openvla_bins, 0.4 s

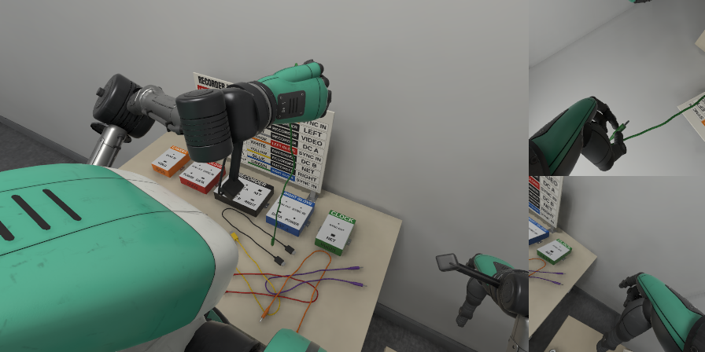R 387 224 585, 1 71 70, 51 -61 61, 72, tips 15 -12 123, 15 105 124, 6 44 75, -10 40 66, -22 39 59. L 57 -143 490, 8 -55 83, -100 -5 6, 1, tips 19 -34 107, 19 -55 108, 7 -46 62, -10 -43 56, -22 -42 51. Base. Camera 917, -1 -71 -70

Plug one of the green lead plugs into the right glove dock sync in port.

128 128 128 128 128 128 190 128 128 128 128 128 128 128 128 128 128 128 128 128 128 128 128 128 128 128 128 128 1 128 128 128 128 128 128 128 128 128 128 128 128 128 128 128 128 128 128
